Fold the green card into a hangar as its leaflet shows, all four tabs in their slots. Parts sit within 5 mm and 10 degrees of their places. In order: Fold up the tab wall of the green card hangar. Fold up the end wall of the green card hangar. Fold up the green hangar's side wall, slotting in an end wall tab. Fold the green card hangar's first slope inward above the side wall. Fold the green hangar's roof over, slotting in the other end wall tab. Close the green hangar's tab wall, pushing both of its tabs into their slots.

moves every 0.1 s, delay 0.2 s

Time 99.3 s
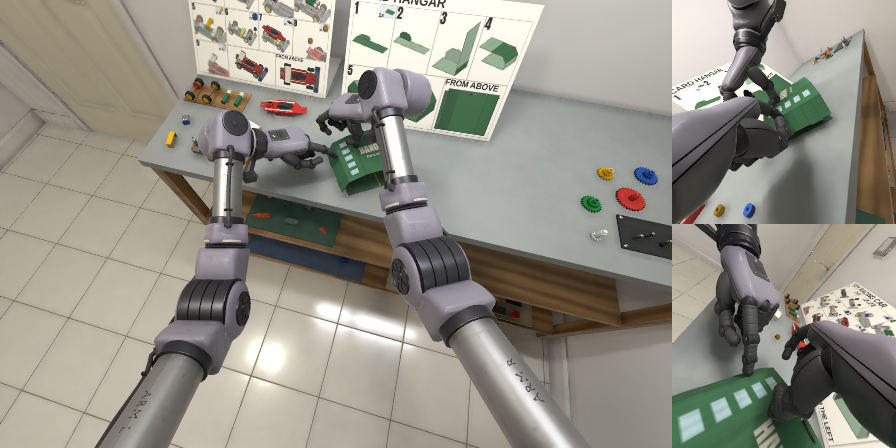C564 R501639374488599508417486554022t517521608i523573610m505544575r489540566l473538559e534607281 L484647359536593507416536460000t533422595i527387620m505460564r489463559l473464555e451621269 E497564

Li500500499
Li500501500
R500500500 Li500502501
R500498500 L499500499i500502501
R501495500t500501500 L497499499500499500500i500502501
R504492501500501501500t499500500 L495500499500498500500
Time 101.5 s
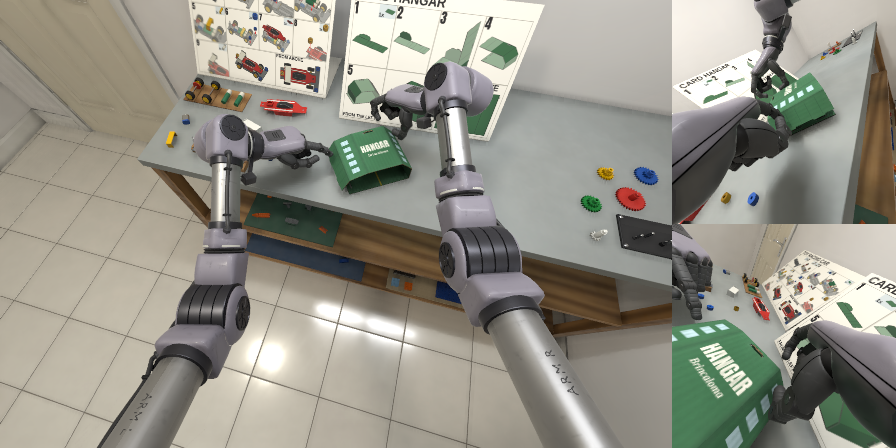C564 R531640384478597506437481575024t515520609i523573610m505544575r489540566l473538559e552605285 L481647360536593510418536455000t533422595i527389621m505460564r489463559l473464555e451623268 E497564

R500501500
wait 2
Rt500499500
Rt500499499
hold
R499500500
hold
Rt500501501
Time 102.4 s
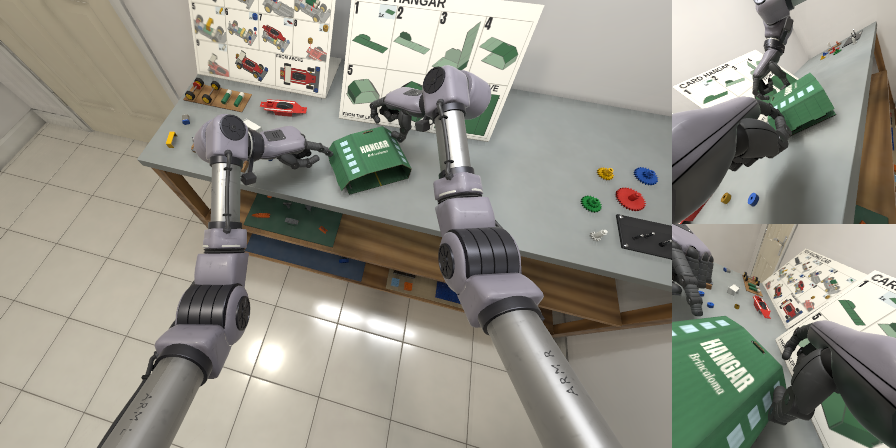C564 R531641384478597506437481575025t515519608i523573610m505544575r489540566l473538559e552605285 L481647360536593510418536455000t533422595i527389621m505460564r489463559l473464555e451623268 E497564

hold
hold
L502501501
L504502502
L506504502
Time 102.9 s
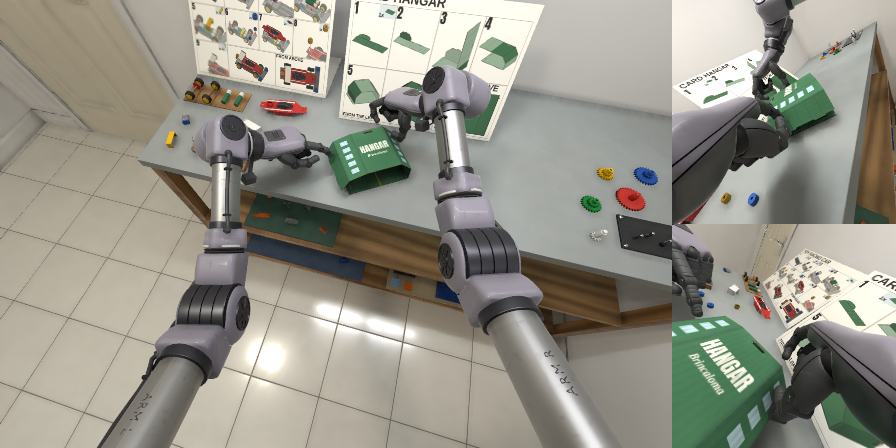C564 R530641384478597506437481575024t515520609i523573610m505544575r489540566l473538559e552605285 L481648360536593510418536455000t533422595i527389621m505460564r489463559l473464555e451622268 E497564

L507507502
L507509502
L506509502
Rt501499500 L506508502
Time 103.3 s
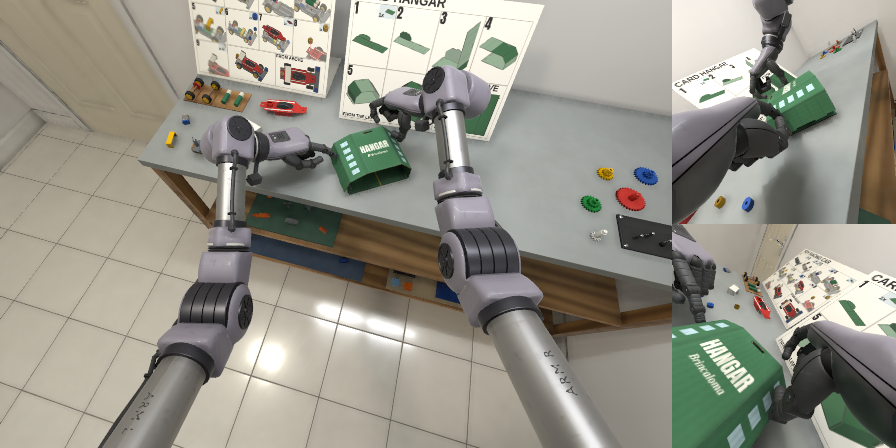C564 R531641384478597506437481575024t515520609i523573610m505544575r489540566l473538559e552605285 L484650361536593510418536455000t533422595i526390621m505460564r489463559l473464555e452622268 E497564

L507507502
L506506502
L505505501
Rt501500500 L505505501
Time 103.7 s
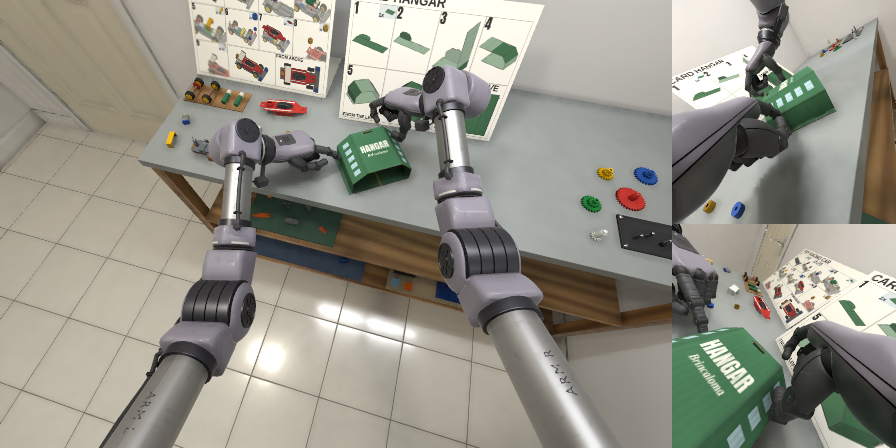C564 R531641384478597506437481575025t515519608i523573610m505544575r489540566l473538559e552605285 L486653362536593510418536455000t533422595i526391622m505460564r489463559l473464555e453621269 E497564

L505504501i500497499
Rt502501500 L503502501i500496499
L502502500
L502501500i501494498
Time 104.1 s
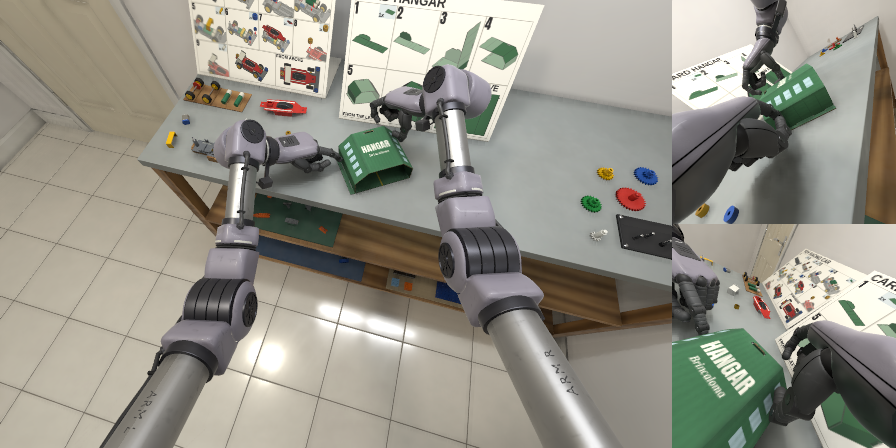C564 R531641384478597506437481575025t514518608i523573610m505544575r489540566l473538559e552605285 L488655362536593510418536455000t533422595i526393622m505460564r489463559l473464555e454620269 E497564

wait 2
Rt503502501 L502501500i501493497
L503502500
L502503500i501492497
Rt504502501 Li501492497
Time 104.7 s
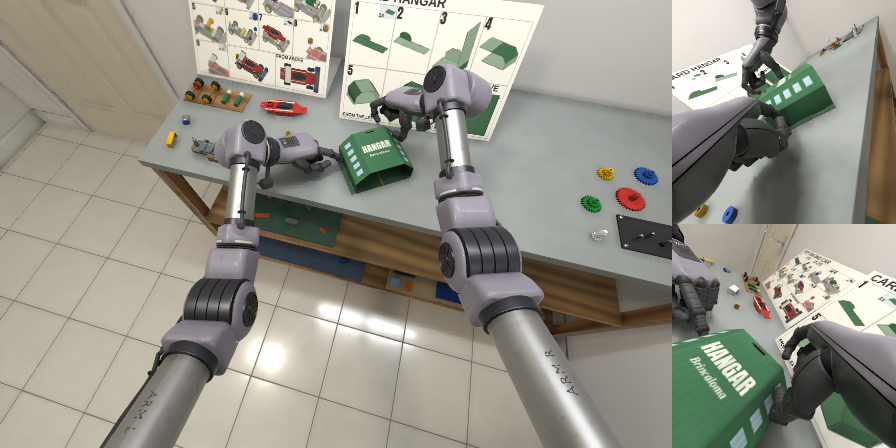C564 R531641384478597506437481575025t514519608i523573610m505544575r489540566l473538559e552605285 L488655362536593510419537455000t533422595i526392622m505460564r489463559l473464555e454620269 E497564

L498500499i501491497
Rt504501500 L495499497i501492496
L493496497i501492496
L492495498i501492496
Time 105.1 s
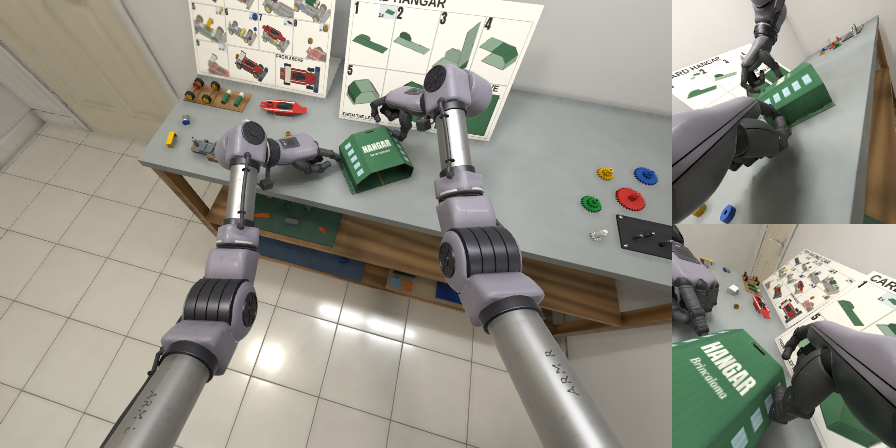C564 R531641385478597506437481575024t515520608i523573610m505544575r489540566l473538559e553605285 L488656362536593510418536455000t533422595i526391622m505460564r489463559l473464555e454621269 E497564

Li501495498
L498499499
Rt500499501 L500500499
Rt499499501 Li500499500
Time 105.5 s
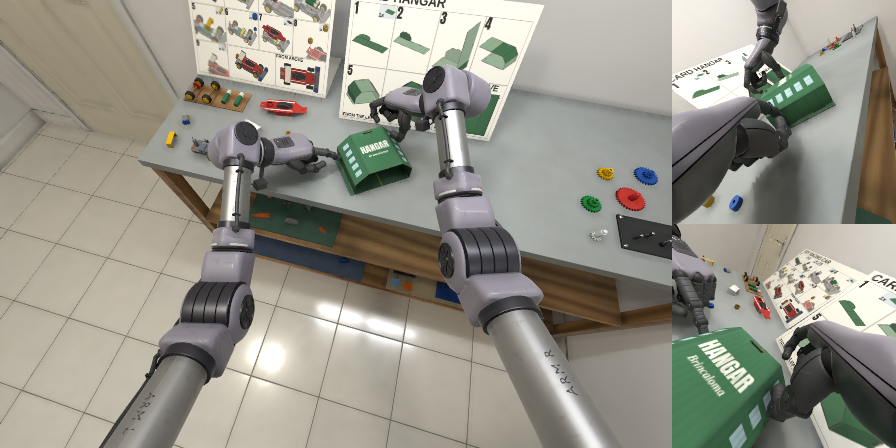C564 R530641384478597506437481575023t518520608i523573610m505544575r489540566l473538559e552605285 L485654361536593510418536455000t533422595i527384619m505460564r489463559l473464555e453622268 E497564

Li500501500
Rt499498501 L497499499
Rt499498500 L493498497i500504502
L490497496i500505502
Rt499499500 L491497497
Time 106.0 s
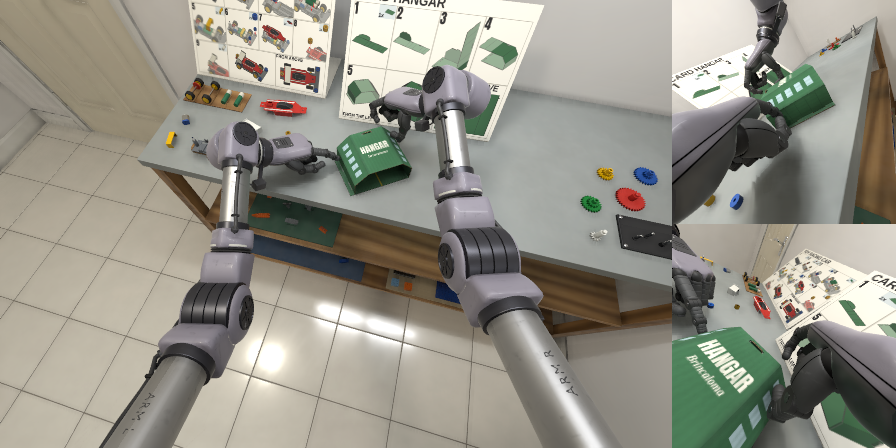C564 R530641384478597506437481575024t517519609i523573610m505544575r489540566l473538559e552605285 L484654360536593510418536455000t533422595i527385619m505460564r489463559l473464555e452623267 E497564

Rt499500500
L498500500
hold
hold
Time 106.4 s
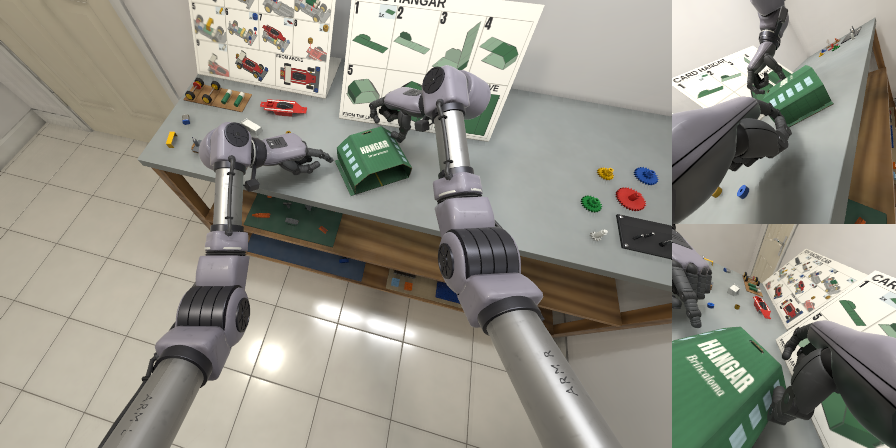C564 R531641384478597506437481575025t515519609i523573610m505544575r489540566l473538559e552605285 L481653360536593510418536455000t533422595i526390621m505460564r489463559l473464555e451623267 E497564

L502495499
L504490498500499500500
L507485498500498500500
L510484497500498500500
L514486498
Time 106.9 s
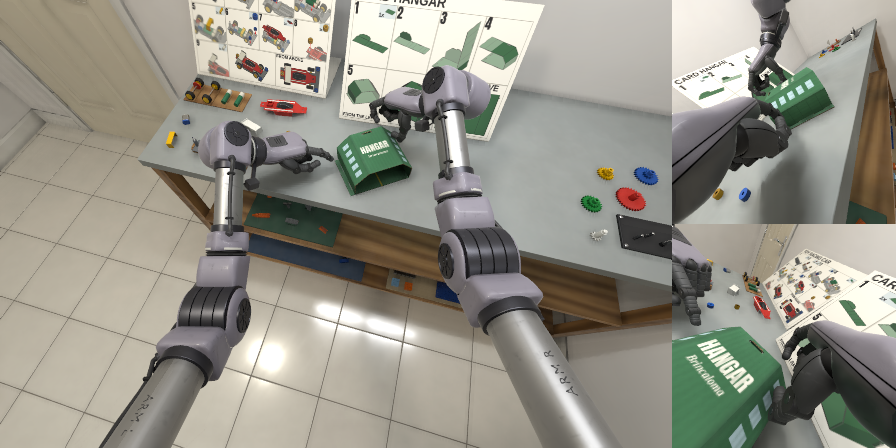C564 R530641384478597506437481575025t515519609i523573610m505544575r489540566l473538559e552605285 L482651359536593510419536454000t533422595i526390621m505460564r489463559l473464555e451624267 E497564

L516493500
L513500502
L509505502
L504506501
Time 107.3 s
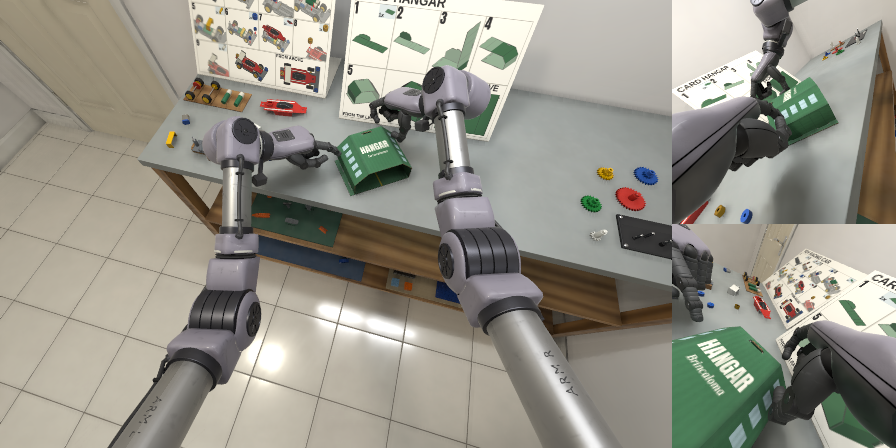C564 R531641384478597506437481575025t515519609i523573610m505544575r489540566l473538559e552605285 L488646359536593511420536453000t533422595i526390621m505460564r489463559l473464555e457624266 E497564

L503506500
L502506501
L502504501
Rt501501500 L501503500
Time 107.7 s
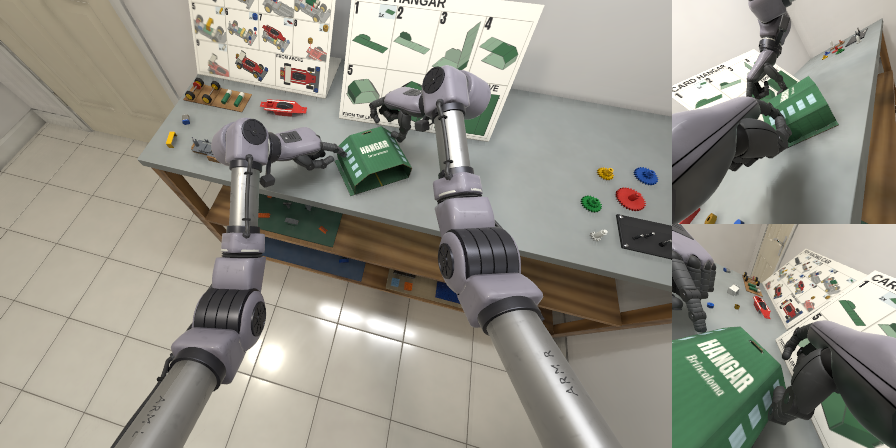C564 R530641384478597506437481575025t515519609i523573610m505544575r489540566l473538559e552605285 L490648359536593511420536453000t533422595i526390621m505460564r489463559l473464555e457623266 E497564

L501503500i500501501
hold
Li500502501
hold
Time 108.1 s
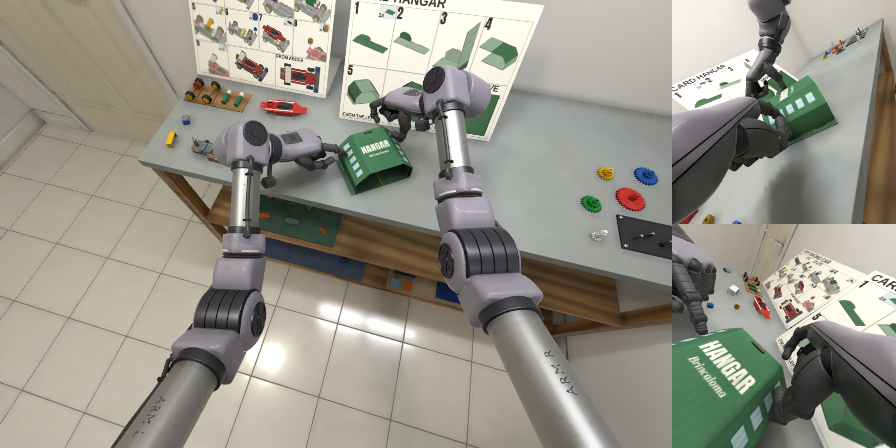C564 R531641384478597506437481575025t515519608i523573610m505544575r489540566l473538559e552605285 L490649360536593511420537453000t533422595i527389621m505460564r489463559l473464555e457624266 E497564

L501503499i500502501
R500500500t501499500i500501500
R501497500t502495501i501505501 L500501499
R503492500t502491506i501508505 L498498498
R507484498t501488511i501510510 L495492498
R511476495t499489513i501511513 L492485498
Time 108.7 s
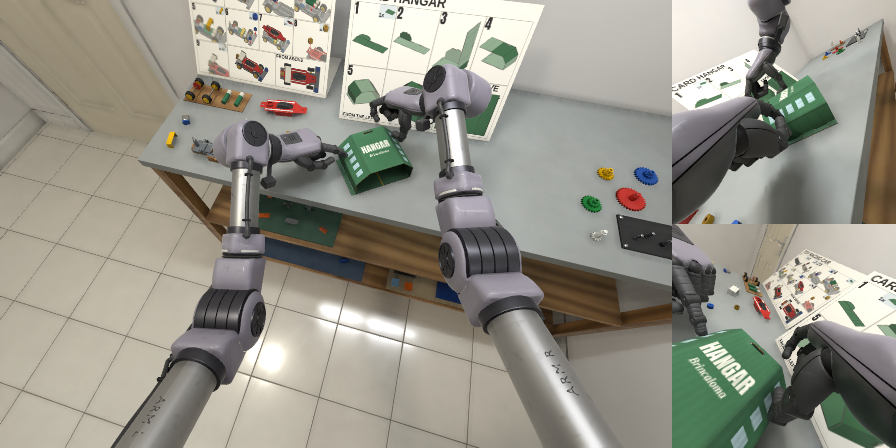C564 R531640384478597506437481575031t516515610i524578612m505544575r489540566l473538559e553605285 L490648359536593511420537453000t533422595i526390622m505460564r489463559l473464555e457624266 E497564

R515471488t499492510 L488478499i500499499
R518468480t499491505i501507505 L485473499
R520466474t500491502i501510502 L482468499
R521465471t500491500i501512500 L480466499
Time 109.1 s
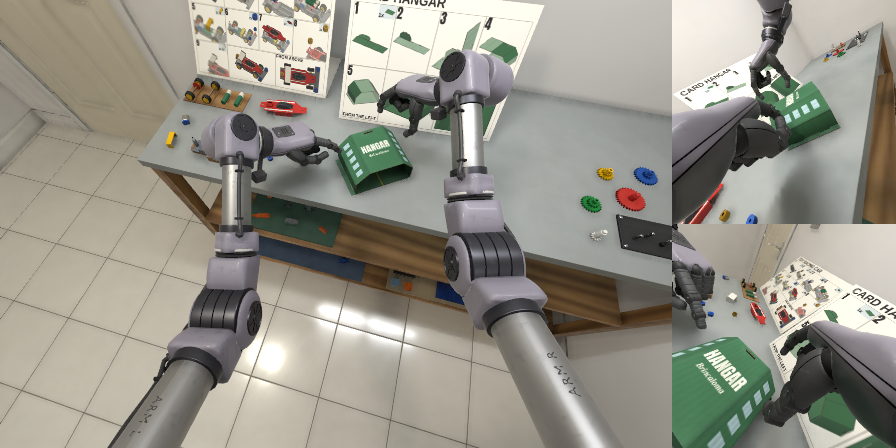C564 R537627379478597507437480575051t515501624i524591625m505544575r489540566l473538559e556609283 L485640359536593511420536453000t533422595i526390621m505460564r489463559l473464555e455623267 E497564

R521467472t500491499i501510499 L480467500
R519469475t500493498 L483471501499500500500
R515476480 L487478501
R510485488 L493487500
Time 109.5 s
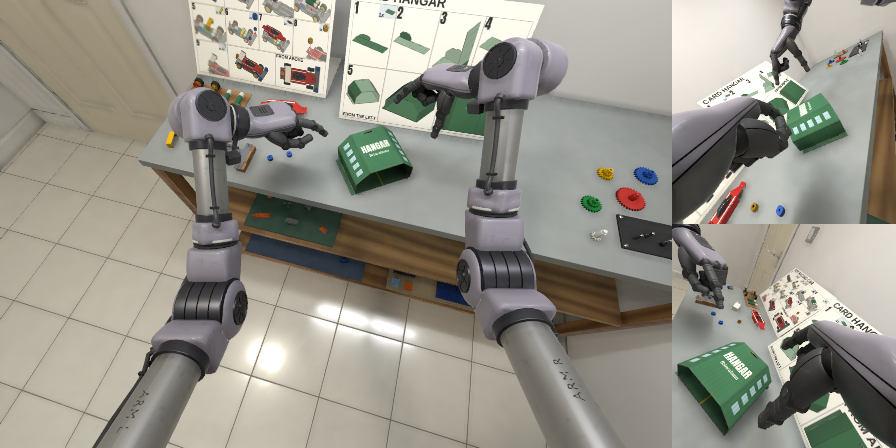C564 R546613367478597507437480575070t515489624i526605625m505544575r489540566l473538559e564614280 L477625358535593511420536453000t533422595i526390621m505460564r489463559l473464555e449619270 E497564

R505492494 L496493500
hold
hold
R500500500
